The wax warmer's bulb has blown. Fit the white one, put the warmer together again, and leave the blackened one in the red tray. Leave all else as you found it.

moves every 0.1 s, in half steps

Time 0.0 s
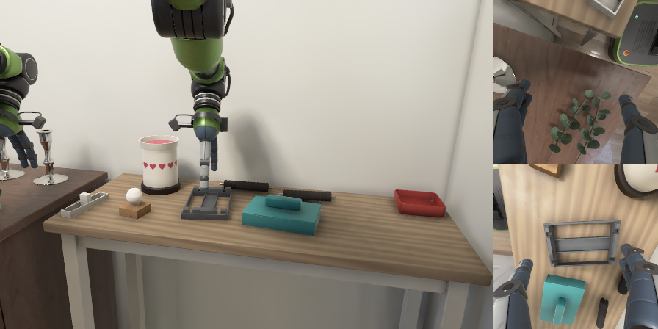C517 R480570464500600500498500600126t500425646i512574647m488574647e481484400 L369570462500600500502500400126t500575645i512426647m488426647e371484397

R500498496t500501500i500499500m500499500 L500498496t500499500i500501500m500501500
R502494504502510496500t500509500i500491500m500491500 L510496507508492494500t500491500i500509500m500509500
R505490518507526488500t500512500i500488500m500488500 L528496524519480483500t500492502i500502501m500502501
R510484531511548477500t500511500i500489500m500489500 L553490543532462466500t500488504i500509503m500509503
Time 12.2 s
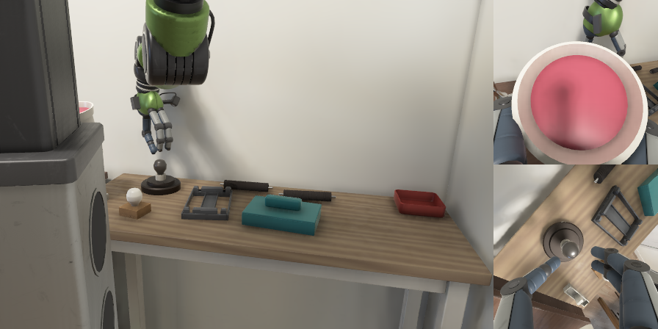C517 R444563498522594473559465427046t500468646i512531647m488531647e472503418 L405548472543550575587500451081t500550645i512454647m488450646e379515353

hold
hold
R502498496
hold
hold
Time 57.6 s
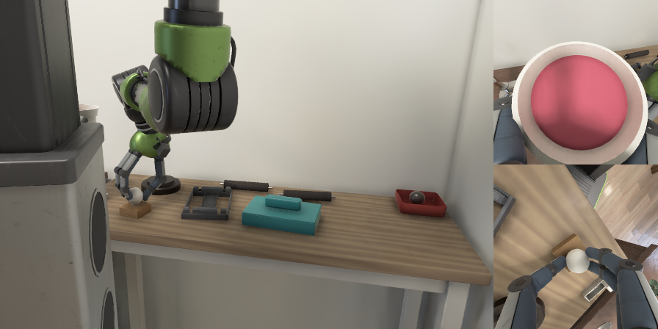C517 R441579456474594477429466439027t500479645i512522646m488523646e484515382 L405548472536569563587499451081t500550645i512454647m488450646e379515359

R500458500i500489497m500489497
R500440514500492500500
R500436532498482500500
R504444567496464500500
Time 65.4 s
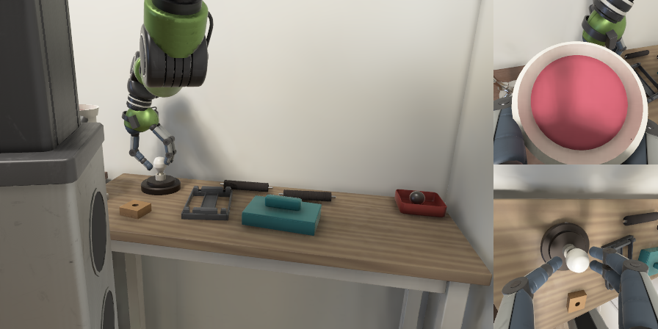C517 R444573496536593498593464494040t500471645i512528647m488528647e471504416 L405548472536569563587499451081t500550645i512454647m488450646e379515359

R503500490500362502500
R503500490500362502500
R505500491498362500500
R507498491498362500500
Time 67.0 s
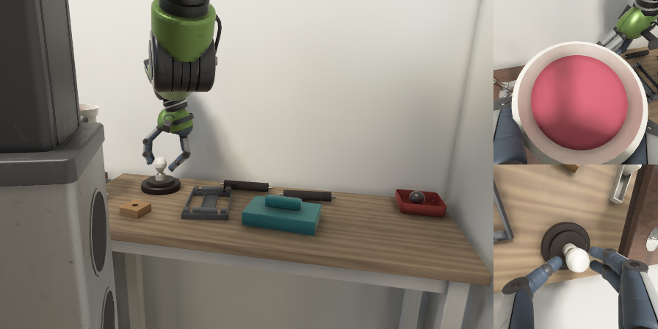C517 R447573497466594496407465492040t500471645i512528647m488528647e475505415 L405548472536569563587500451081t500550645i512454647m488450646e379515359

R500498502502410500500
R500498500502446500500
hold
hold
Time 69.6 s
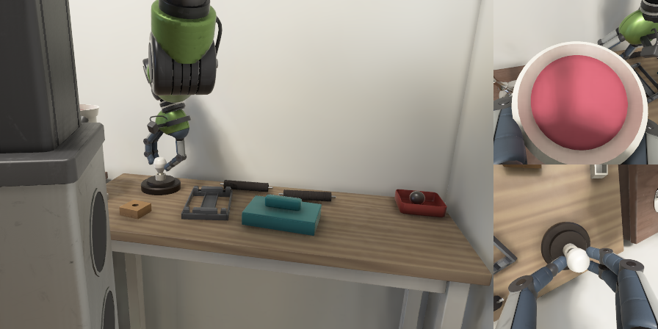C517 R447573496470594518419465547026t500479645i512523646m488522646e475506413 L405548472536569563587500451081t500550645i512454647m488450646e379515359

R493504487498638500500
R491502489498640500500
R491502491500640500500
R489502495500640500500
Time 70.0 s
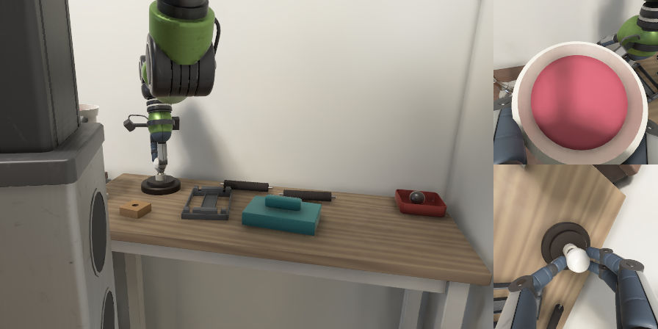C517 R446573495493594534479465591026t500479645i512523646m488522646e475507411 L405548472536569563587500451081t500550645i512454647m488450646e379515359

R488502497500638502500
R488502499500638502500
R490502501500640502500
R489502505500640502500
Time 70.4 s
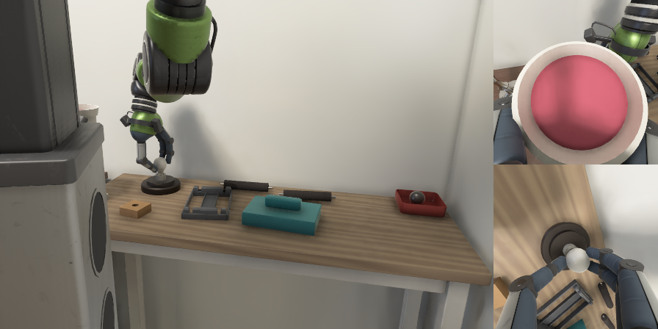C517 R445573495520594529553465577026t500479645i512523646m488522646e473506412 L405548471536569563587500451081t500550645i512454647m488450646e379515359

R491502505500640502500
R493502507500640502500
R497502508500640502500
R499502510502640502500
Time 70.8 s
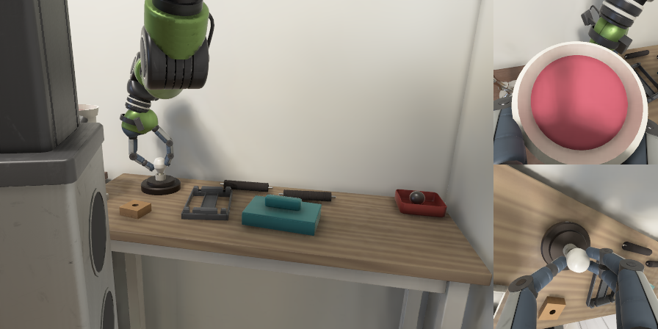C517 R444573496535594504593465514026t500479645i512523646m488522646e472504415 L405548471536569563587499451081t500550645i512454647m488450646e379515359

R501502510502638502500
R503502508502638500500
R505502509502626500500
R505502507502606500500
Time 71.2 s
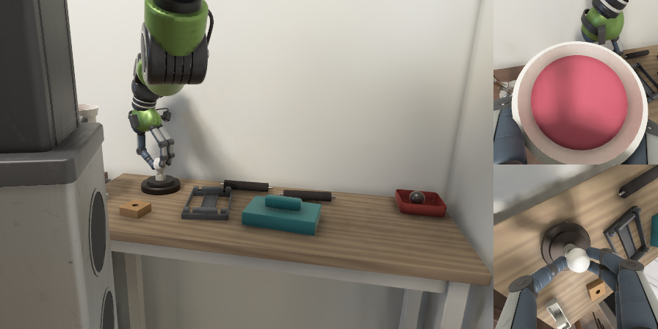C517 R444573497528594479575465444026t500480645i512523646m488522646e471503418 L405548472536569563587499451081t500550645i512454647m488450646e379515359

R504502504502574500500
hold
R502502500502516500500
hold
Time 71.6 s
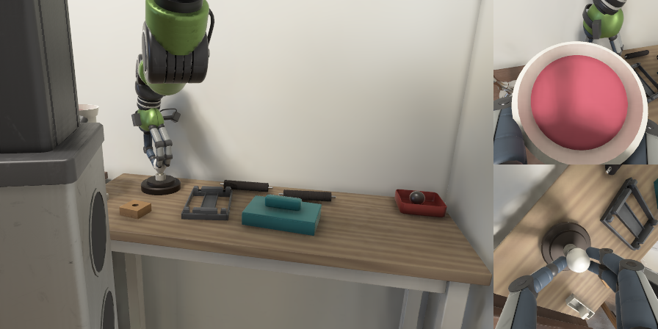C517 R444573497522594473559465427026t500480645i512523646m488522646e471502419 L405548471536569563587500451081t500550645i512454647m488450646e379515359

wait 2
Rt500506499i500494499m500494499
R502500500t500499500i500499500m500499500
R502498500t500498500i500501500m500501500
R502498498500496500500t500497500i500503500m500503500
R500498498500476500500t500496500i500504500m500504500
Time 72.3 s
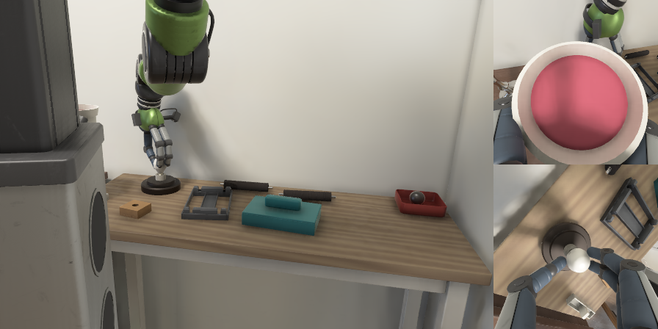C517 R445573498522594473559465427031t500477645i512525647m488525647e472502419 L405548472536569563587499451081t500550645i512454647m488450646e379515359

R498498496500450500500
R495496491502416502500i500501500
R495496487502388502500t500497500
R496498485500370502500
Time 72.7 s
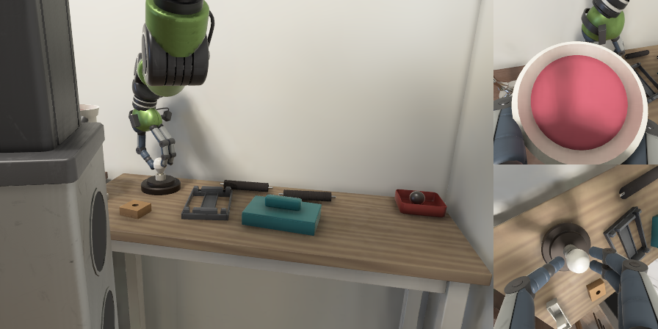C517 R444573497531594484584466458037t500474645i512528647m488528647e472503417 L405548472536569563587499451081t500550645i512454647m488450646e379515359

R497498488500364500500t500497501
R499500490500362500500i500501500
R503498490500362500500
R505500491500362500500
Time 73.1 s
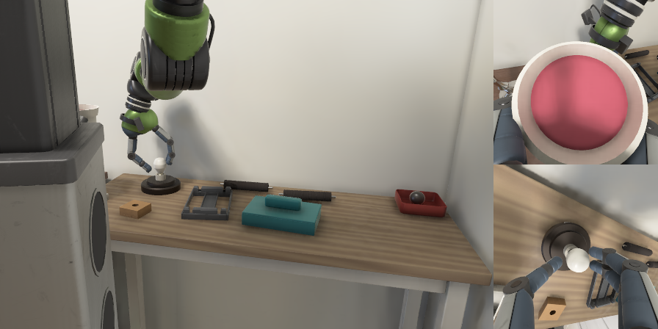C517 R444573496533594512588465532040t500471646i512528647m488528647e472505414 L405548472536569563587499451081t500550645i512454647m488450646e379515359

R507498491500362500500
R507498491498362500500
R509498493498362500500
R509500495498362500500
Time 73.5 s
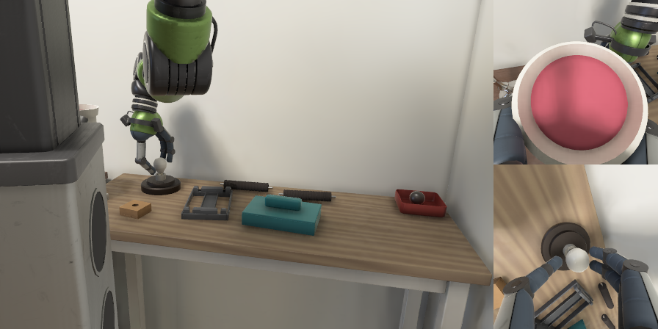C517 R445573495510594533527465590040t500471646i512528647m488528647e474506411 L405548472536569563587499451081t500550645i512454647m488450646e379515359

R510498497500362500500
R510498499500362500500
R510498499500362500500
R508498501498362500500
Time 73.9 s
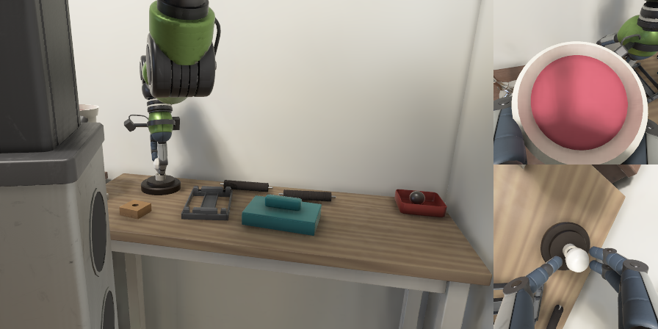C517 R446573495485594532461465585040t500471646i512528647m488528647e475507411 L405548472536569563587499451081t500550645i512454647m488450646e379515359

R508498503498362500500
R505498507500362500500
R503498506500362500500
R501498506500362498500
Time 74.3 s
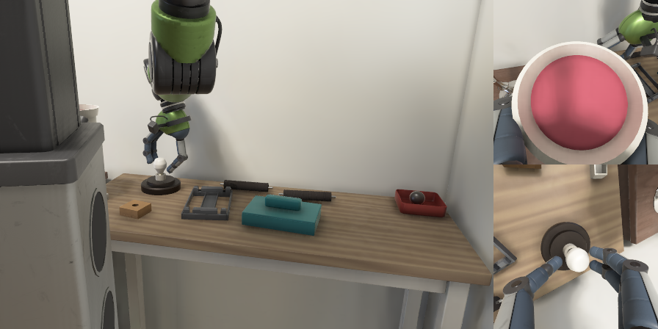C517 R447573496467594510411465529040t500471646i512528647m488528647e475506413 L405548472536569563587499451081t500550645i512454647m488450646e379515359

R501498506502366498500
R501498506502384500500
R502498502502410500500
R500498500500446500500
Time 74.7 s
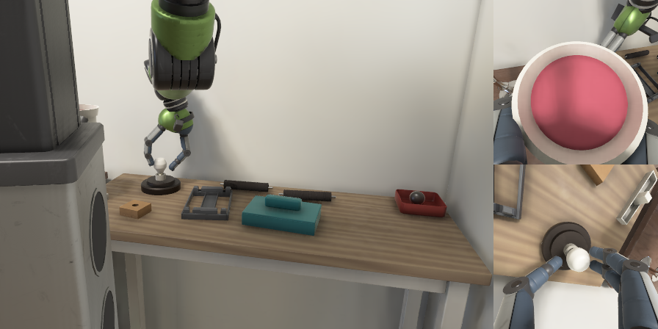C517 R447573497468594486413465464040t500471646i512528647m488528647e475504416 L405548472536569563587499451081t500550645i512454647m488450646e379515359

hold
hold
hold
hold
Rt500506500i500495500m500495500
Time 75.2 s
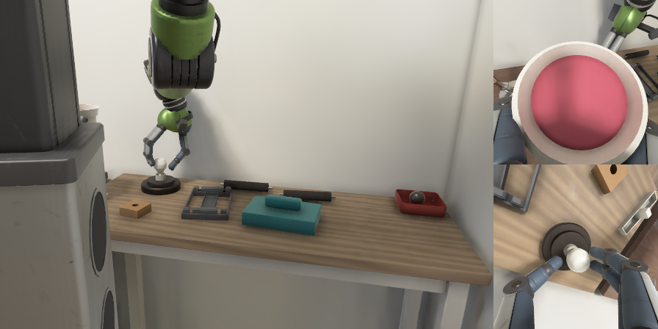C517 R447573497470594483418466455040t500471646i512528647m488528647e474504416 L405548472536569563587499451081t500550645i512454647m488450646e379515359

hold
Rt500506500i500495500m500495500
Rt500506500i500495500m500494500
Rt500506500i500499500m500499500
Rt500503499i500498499m500497499
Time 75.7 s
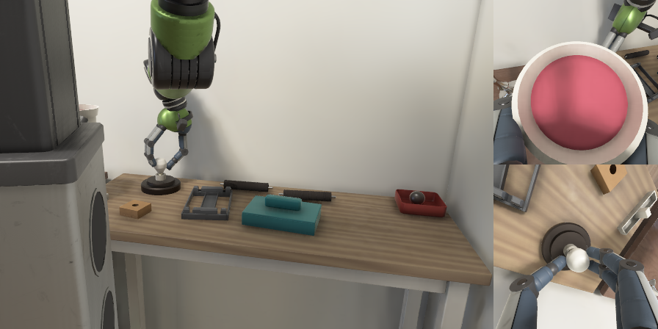C517 R447573497470594483418466455029t500478646i512525647m488524647e474504416 L405548472536569563587499451081t500550645i512454647m488450646e379515359

Rt500508497i500494498m500493498
Rt500512495i500489497m500488497
Rt500514495i500488497m500487496
R500502498i500487497m500487496
R500504496500512500500t500513495i500488497
R502504496500534500500
R503502492500566500500
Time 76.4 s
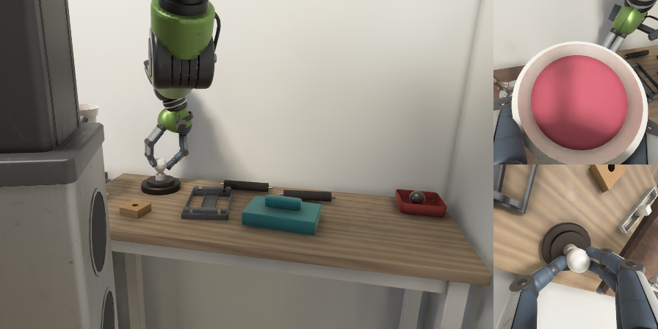C517 R447573497469594485415465460026t500480645i512523647m488523647e475504416 L405548471536569563587500451081t500550645i512454647m488450646e379515359

R501502490500600500500
R501504488500624498500
R499502488500636498500
R497502488500638498500
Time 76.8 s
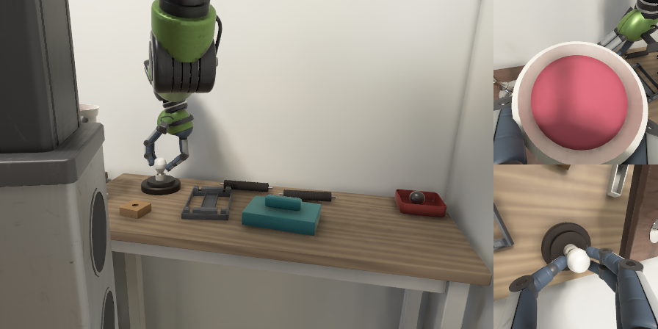C517 R447573496466594507408465520026t500480645i512523646m488523647e475506413 L405548472536569563587500451081t500550645i512454647m488450646e379515359

R495502487500640500500
R493504489498640500500
R493504491498640500500
R491502493498638500500
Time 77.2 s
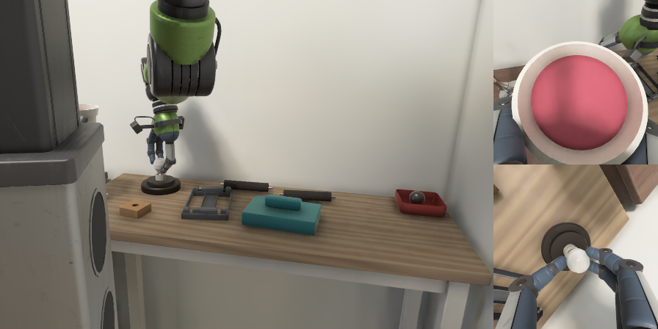C517 R446574495483594530453465581026t500479645i512523646m488523647e475507411 L405548471536569563587500451081t500550645i512454647m488450646e379515359

R491502495498638500500
R490502497498640500500
R490502501500640502500
R490504501500640502500
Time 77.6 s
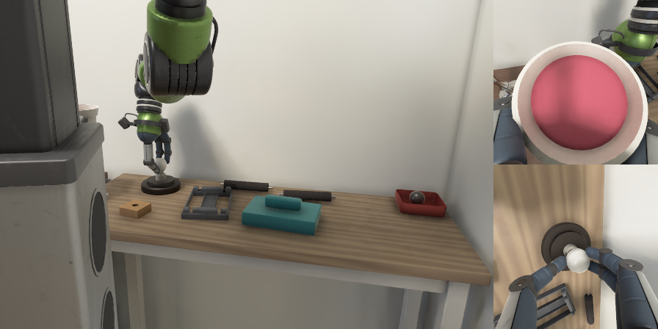C517 R445574495511594533527465590026t500479645i512522646m488522647e474506412 L405548471536569563587499451081t500550645i512454647m488450646e379515359

R492504503500640502500
R493502505500640502500
R495502507500640502500
R497502508500638502500
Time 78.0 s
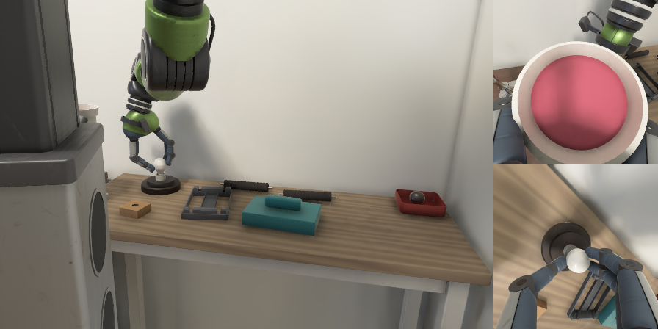C517 R444574496531594515584465541026t500479645i512522646m488522647e472505415 L405548471536569563587500451081t500550645i512454647m488450646e379515359

R499504508500638502500
R501502508500640500500
R503502508502640500500
R505502507502628500500
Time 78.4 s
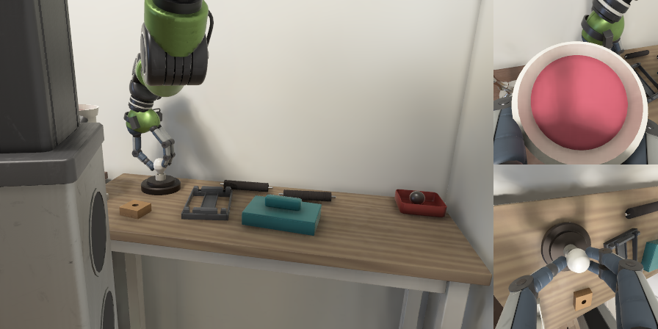C517 R444574497533594487587465466026t500479645i512522646m488522647e471503418 L405548472536569563587499451081t500550645i512454647m488450646e379515359

R506502505502604500500
R504502502502572502500
R502502500502540500500
hold
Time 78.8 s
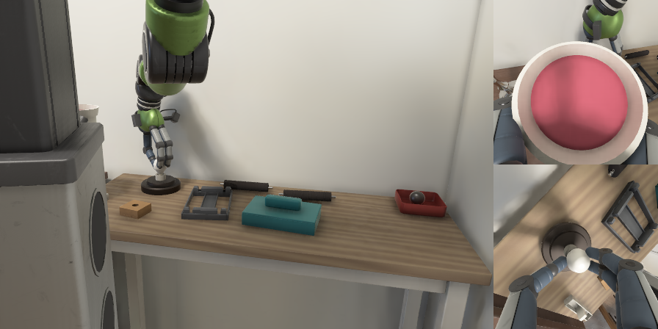C517 R445574498522594473561465428026t500480645i512523647m488523647e472502419 L405548471536569563587500451081t500550645i512454647m488450646e379515359

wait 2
Rt500510497i500491497m500491497
Rt500503499i500497499m500497499
R500500498t500499500i500501500m500501500
Rt500498500i500502500m500502500
Rt500496500i500503500m500503500
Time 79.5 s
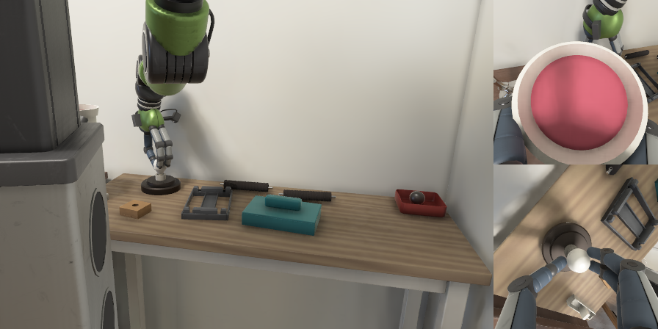C517 R444574498522594473559465427030t500478645i512525647m488525647e472502419 L405548472536569563587499451081t500550645i512454647m488450646e379515359

Rt500496500i500504500m500504500
Rt500494500i500504500m500504500
Rm500502500
Ri500501500
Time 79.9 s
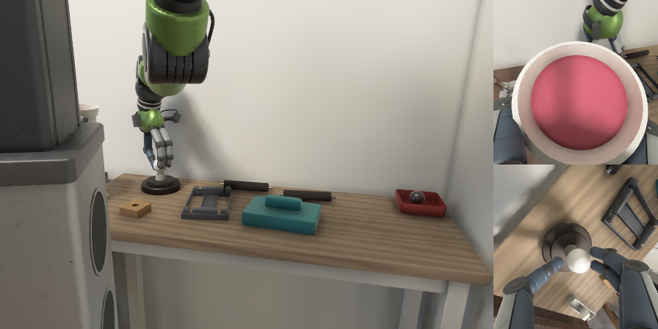C517 R444574498522594473559465427040t500472645i512529647m488529647e472502419 L405548472536569563587499451081t500550645i512454647m488450646e379515359

Ri500499500m500499500
R500496498500496500500
R500496496500476500500
R498496496500450500500
R497498492500416500500
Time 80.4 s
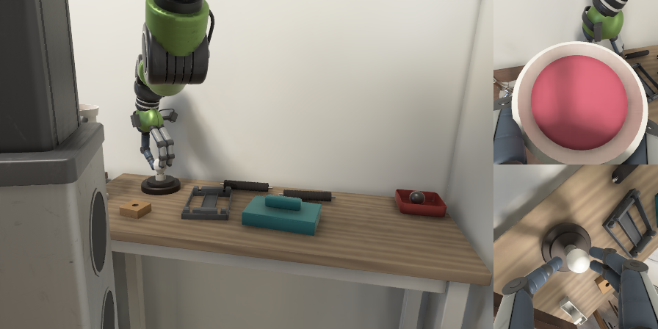C517 R444574498526594477571465439040t500471645i512528647m488528647e472502419 L405548472536569563587499451081t500550645i512454647m488450646e379515359

R495498489500388500500
R495498487500370502500
R497498488500364502500
R501498488500362502500
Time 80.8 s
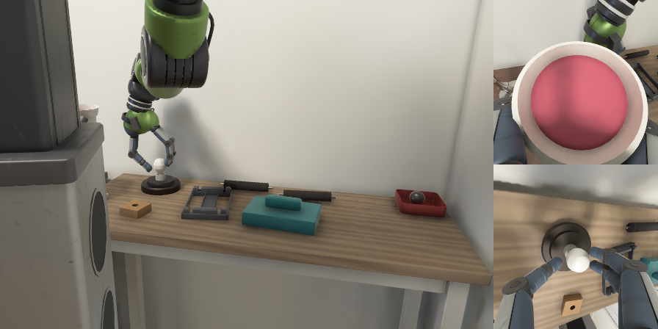C517 R444574496534594501594466504040t500471645i512528647m488528647e472504416 L405548472536569563587499451081t500550645i512454647m488450646e379515359

R503498488500362500500
R505498489500362500500
R507500489500362500500
R509498491498362500500
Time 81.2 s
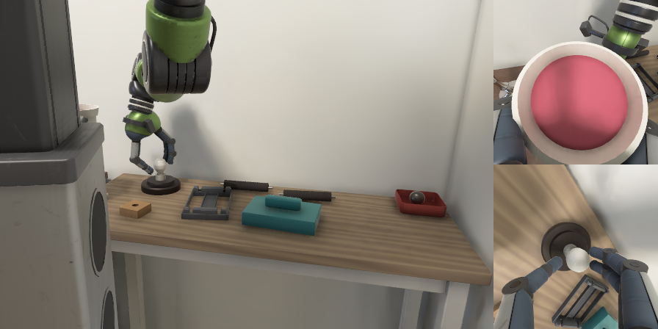C517 R445574495522594527561465572040t500471645i512528647m488528647e473506413 L405548472536569563587499451081t500550645i512454647m488450646e379515359

R509498493498362500500
R509498495498362500500
R508500497500362500500
R510498499500362500500
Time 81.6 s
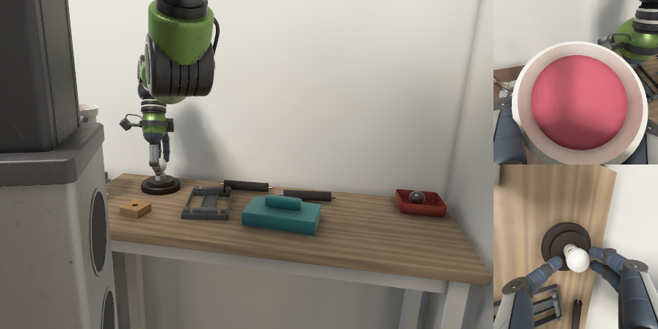C517 R446574495496594534488466593040t500471645i512528647m488528647e475507411 L405548472536569563587499451081t500550645i512454647m488450646e379515359

R510498501500362500500
R510498503500362500500
R507498505500362500500
R506498505500362500500
